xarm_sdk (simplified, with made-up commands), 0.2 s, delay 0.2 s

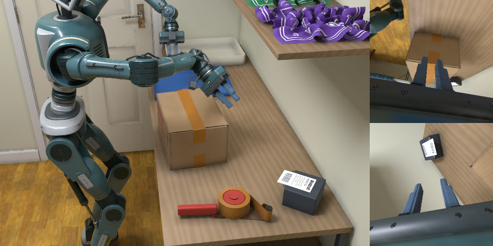R 598 -324 1076, 58 -58 -58, -42 40 -82, 36. L 441 138 1057, -3 -53 -85, 100 -4 -1, 16. Base. Camera 236 -1647 1828, 12 84 -53, 99 -15 -1
right.set_servo_cartesian([597.7, -323.6, 1076.3, -125.3, -0.5, -134.5])
right.set_gripper_position(277)
left.set_servo_cartesian([440.8, 137.9, 1056.8, -179.5, 32.2, 88.1])
left.set_gripper_position(126)
base.move(0.0, 0.0, 0.0)

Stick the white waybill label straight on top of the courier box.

right.set_servo_cartesian([597.7, -324.1, 1076.1, -125.4, -0.4, -134.5])
left.set_servo_cartesian([440.7, 137.5, 1056.8, -179.5, 32.2, 88.1])
base.move(0.3, -56.6, 1.6)
